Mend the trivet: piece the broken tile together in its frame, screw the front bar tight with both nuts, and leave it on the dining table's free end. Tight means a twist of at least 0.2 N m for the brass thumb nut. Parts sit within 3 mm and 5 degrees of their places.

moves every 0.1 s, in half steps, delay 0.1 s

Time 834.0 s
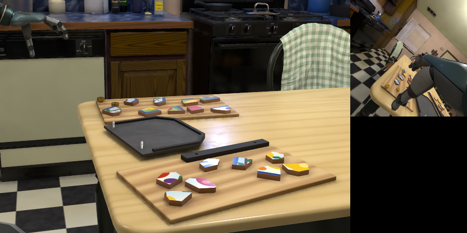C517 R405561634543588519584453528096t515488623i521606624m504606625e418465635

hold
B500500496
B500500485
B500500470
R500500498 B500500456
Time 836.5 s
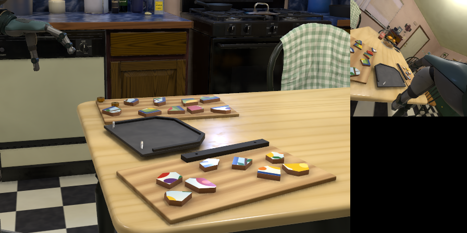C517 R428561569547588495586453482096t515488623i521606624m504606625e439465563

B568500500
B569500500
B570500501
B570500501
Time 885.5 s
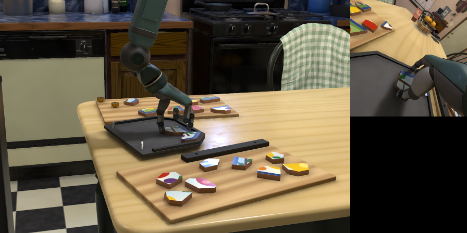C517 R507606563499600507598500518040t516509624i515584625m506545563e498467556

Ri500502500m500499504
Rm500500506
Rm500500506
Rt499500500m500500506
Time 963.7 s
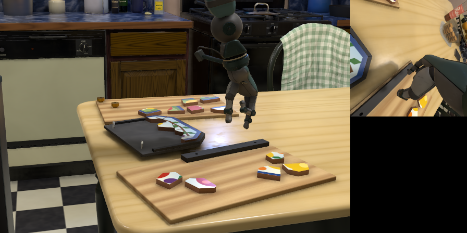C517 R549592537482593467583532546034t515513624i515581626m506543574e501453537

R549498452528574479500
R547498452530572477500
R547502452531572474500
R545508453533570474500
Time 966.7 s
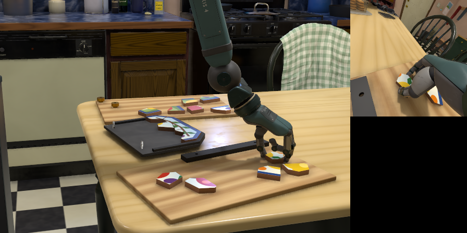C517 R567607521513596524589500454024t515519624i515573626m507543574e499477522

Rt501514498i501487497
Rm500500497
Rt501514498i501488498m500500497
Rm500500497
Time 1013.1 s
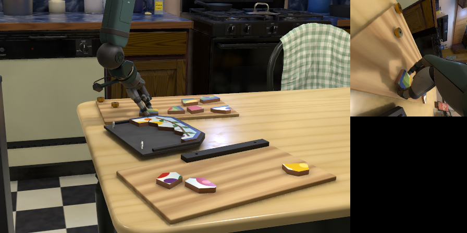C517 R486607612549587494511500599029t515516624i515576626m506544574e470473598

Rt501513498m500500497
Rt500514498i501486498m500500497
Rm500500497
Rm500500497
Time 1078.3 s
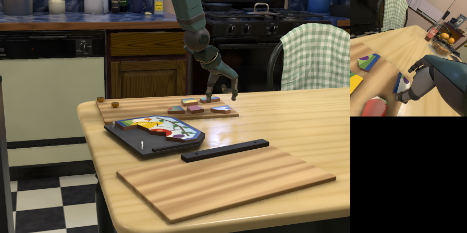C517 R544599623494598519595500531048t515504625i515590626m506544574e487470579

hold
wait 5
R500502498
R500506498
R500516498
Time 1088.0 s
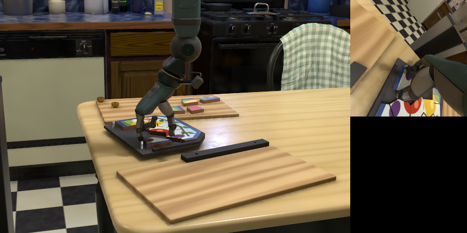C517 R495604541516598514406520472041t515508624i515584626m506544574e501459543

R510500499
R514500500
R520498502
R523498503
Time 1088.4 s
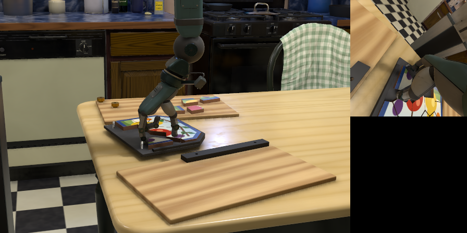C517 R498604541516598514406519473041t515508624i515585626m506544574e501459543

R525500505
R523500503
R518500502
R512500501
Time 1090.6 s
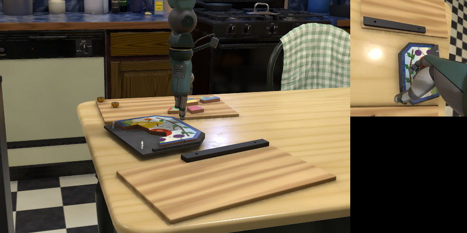C517 R516592584508579561494561421052t515501625i515593626m506544574e492447569

R540502624508420463500
R540500626508422461500
R540500626505424459500
R541500628503426457500
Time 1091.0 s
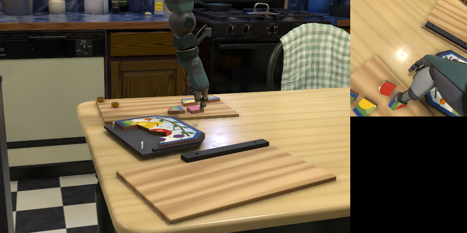C517 R524592611491575565554559440052t515501625i515593626m506544574e487453579

R539500628501428456500
R537502629499430454500
R534506625499434452500
R531518611496440450500
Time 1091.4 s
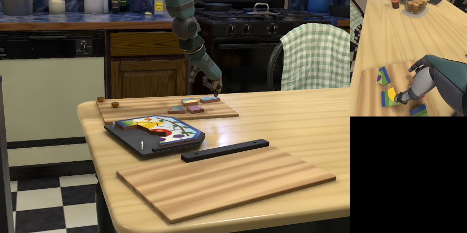C517 R532592637483580557592534479052t515501625i515593626m506544574e482465587

R524530592496446450500
R517532560497460460500
R510524533499476474500
R506514513500490486500
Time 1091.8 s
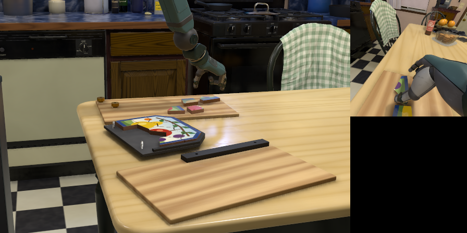C517 R536598654490586549599504513052t515501625i515593626m506544574e477481589

hold
R500502498500500500500
hold
hold
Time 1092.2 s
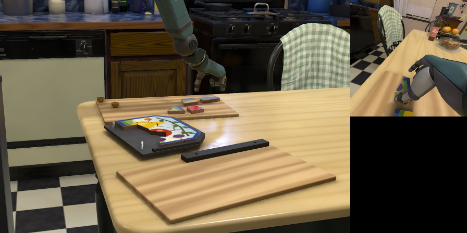C517 R537599655492587549599500516052t515501625i515593626m506544574e477482589

hold
R500502500
R500508500
R500518498
R502526498
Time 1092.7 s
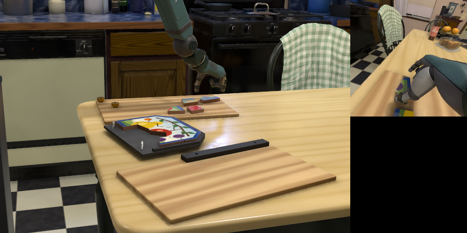C517 R537601655492587549599500516052t515501625i515593626m506544574e476484588

R502530498
R500528500
R500520500t500504500i500496500
R500512498t500502500i500498500
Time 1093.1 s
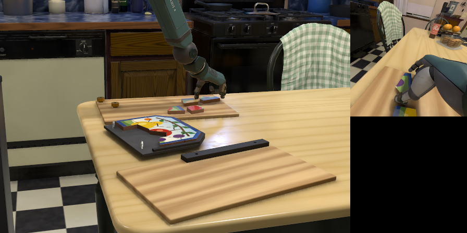C517 R537607655492587549599500516051t515502625i515592626m506544574e474492586

Rt500504500i500496500
Rt500499500i500501500
Rt500504500i500496500
Rt500504500
Ri500496500
Rt500499500i501500500
Rt500504500i500495500m500500499
Rt501510500i501490500m500500497
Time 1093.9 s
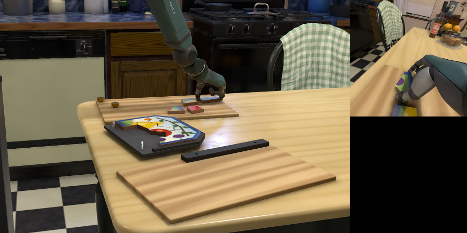C517 R537607655492587549599500516043t515507624i515586625m506544573e474493586

Rt501514500i501487500
Rm500500497
Rt500514499i500487499m500500497
Rt500513499m500500497
Ri501487499m500500497
Rm500500497
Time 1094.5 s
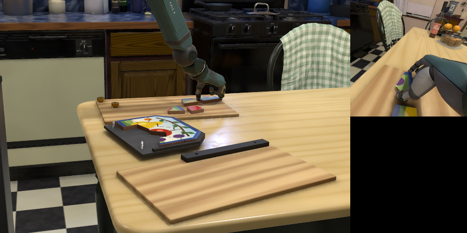C517 R537607655492587549599500516041t515508625i515585625m506544568e474493586

R500498502496496498500
R500498502490490497500m500500497
R500498504477478495500
R501498506467464490500
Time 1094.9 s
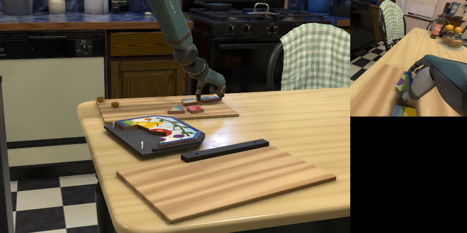C517 R537607655491589544598500521041t515508624i516585625m506544565e474492586

R501498508460454484500m500501498
R499498508460448482500
R497498508462446480500
R497498506467444476500
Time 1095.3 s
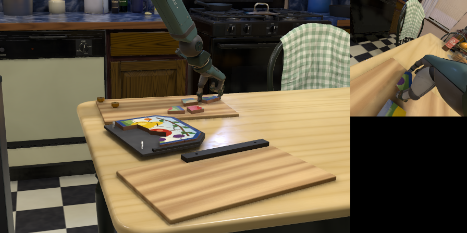C517 R537607656492599513585500553041t516509624i516585625m506545563e472495587

R494500505471442471500
R494500505472442469500
R492502503476444466500
R492502503478446464500
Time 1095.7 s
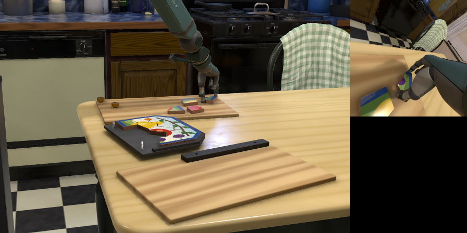C517 R537607656513599492555499583040t515509624i516584625m506545562e471495588

R492502501482450462500t500514499i500486499
R492502499486456463500
R494502499493472473500
R498502498496486486500t501511499i501489499
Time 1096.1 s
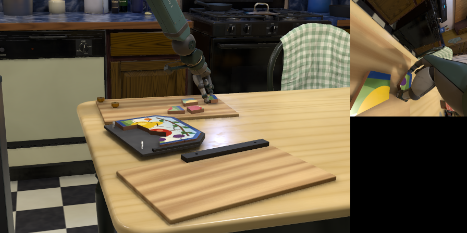C517 R536607656542590490524500597040t515510624i515584625m506545562e471492590

R498502498497494494500t500504500i500496500
R500500500t500499500i500501500
Rt500497500i500503500
Rt500495500i500505500
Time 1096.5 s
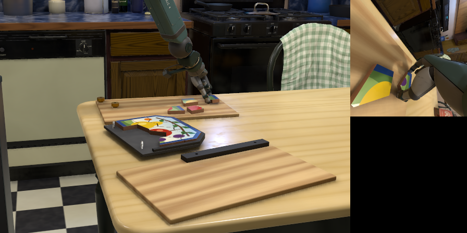C517 R536607656546588491520500598041t515509624i515585625m506545562e470492590

Rt500493500i500506500m500499505
Rt500496500m500499506
Rt500498500m500500507
Rm500500506
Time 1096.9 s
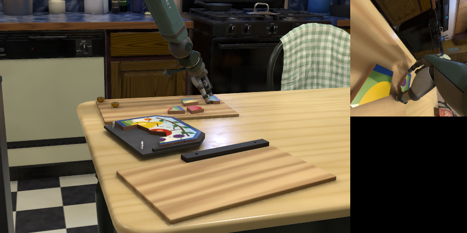C517 R536607656546588491520500598050t515503624i515591625m506544567e470492590

Rm500500505
hold
Rm500500502
hold
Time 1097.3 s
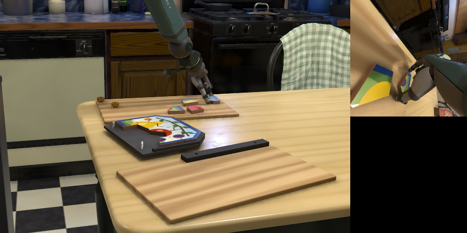C517 R536607656546588491520500598050t515502624i515591625m506544574e470492590

hold
R500494500502504504500
R502486500503510510500
R506474499506524521500
R508468499512538533500t500506500i500494500
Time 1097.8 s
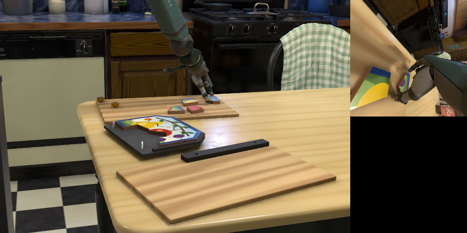C517 R536605656538592489528499596050t515502624i515591625m506544574e472488591

R508476497516548538500t500501500i500498500
R509488495518552538500t500506500i500494500m500500499
R509494495522556536500i500495500m500500501
R507498493526556531500i500495500
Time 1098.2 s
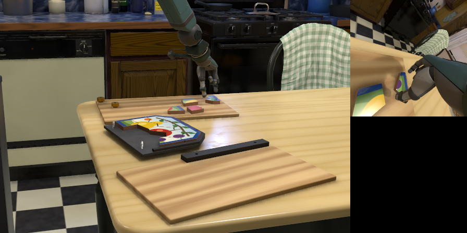C517 R537602655507600494562500578041t515508624i515584625m506544574e474486590

R507498491529556527500t500504500i500495500
R505500489533556524500t500504500
R505500489537556522500m500500499
R503502490538554520500i500497500
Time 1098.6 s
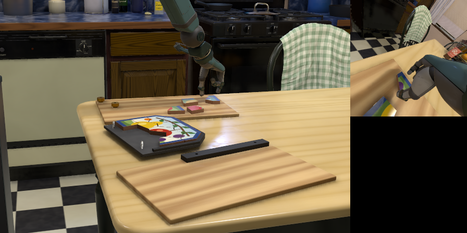C517 R537601654491598519589499546035t515512624i515580625m506544575e476484589

R501504488540550516500t501507499i501492499m500500497
R501504488542544511500t500502500i500498500m500499500
R499502490533532508500t500499500i500503500m500500501
R499502494523520505500
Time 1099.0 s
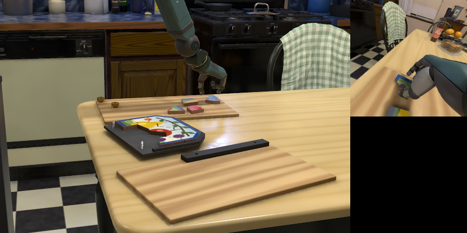C517 R537602653492587548599500516030t515515624i515577625m506543574e477484588

Rt500499500
hold
R500500500500500500500
hold
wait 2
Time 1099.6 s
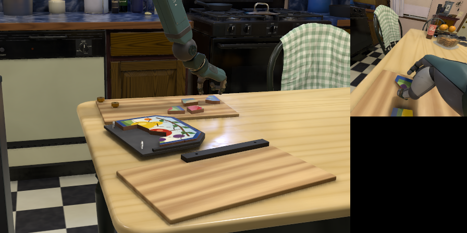C517 R537602653494585552599500512033t515514624i515579625m506544574e477485587

R502504498
R506510495500502500500
R506518495
R504524498t500501500i500499500
R502522498t500505500i500495500m500500499
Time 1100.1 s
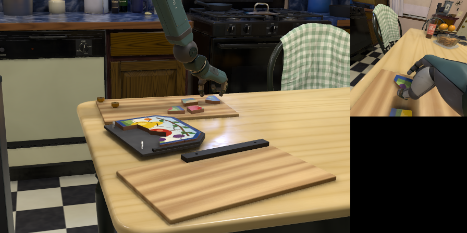C517 R538605653494585552599500511033t515514624i515579625m506544574e476490586

R502514498t500501500i500500501m500499500
Ri500500501m500500501
R500502498t500499500i500501500m500500501
hold
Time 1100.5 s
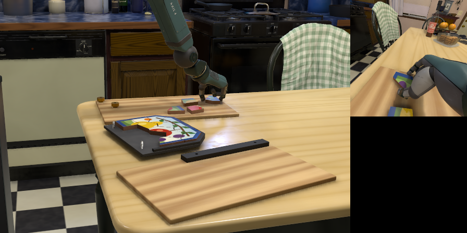C517 R539607653494585552599500511030t515516624i515578626m506543575e475492585

Rt500505500i500494499
hold
Rt500505500i500495500
Rt499500500i500501500
Rt500504500i500496500m500500499
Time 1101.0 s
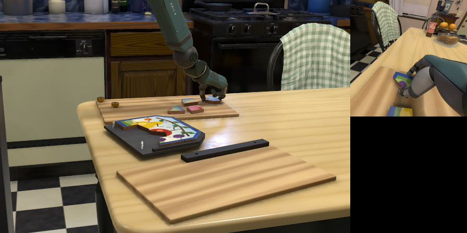C517 R539607653494585552599500511024t515519624i515574625m506543575e475492585

Rt501509499i501491499m500500497
Rt501513498i501487498
Rm500500497
Rt501514497i501486497m500500497
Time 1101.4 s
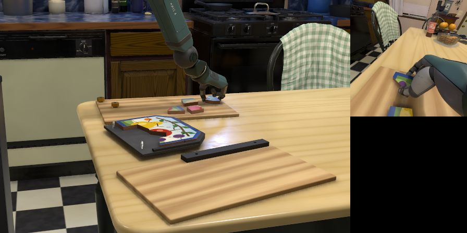C517 R539607653494585552599500511022t515521624i515572625m506543571e475492585

Rm500500497
Rm500500497
Ri502486497m500500497
hold
R500500500498498500500m500500497
R500500502494494499500
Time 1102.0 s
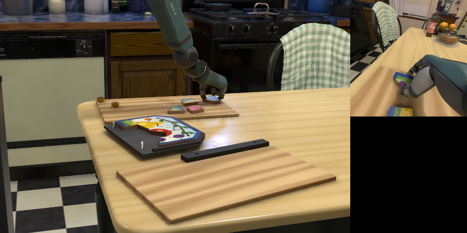C517 R539607653494585552599500512022t515521624i515572625m506544566e475492585

R500498504483484496500
R501498506469472493500m500501498
R501498508461460490500
R499498508458450487500
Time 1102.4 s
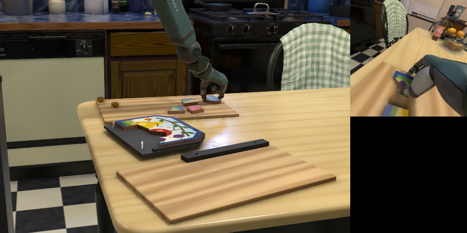C517 R539607653490594532595499531022t516521624i515572625m506544563e475492586

R499498508462450482500
R499498506468452482500
R498496504476464487500
R498492502487480493500
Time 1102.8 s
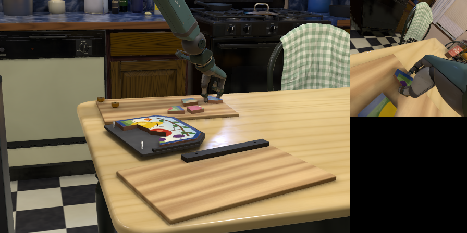C517 R539607653496600506580500560022t516522624i515572625m506545563e474494586

R498478502
R498458498500502502500
R496440486501514512500
R493432471503530524500
